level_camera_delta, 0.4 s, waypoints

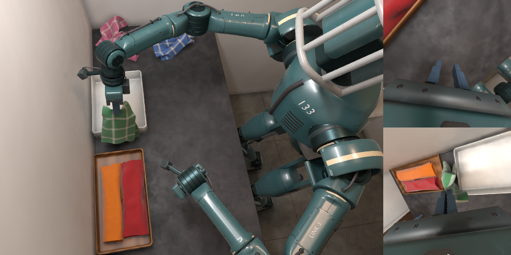R -189 851 447, -5 96 -29, -17 27 95, 3. L 49 957 240, 2 98 22, 71 -16 68, 29. Camera 1063, 5 91 42, 100 -6 0

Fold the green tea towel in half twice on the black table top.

R496514527496500500497
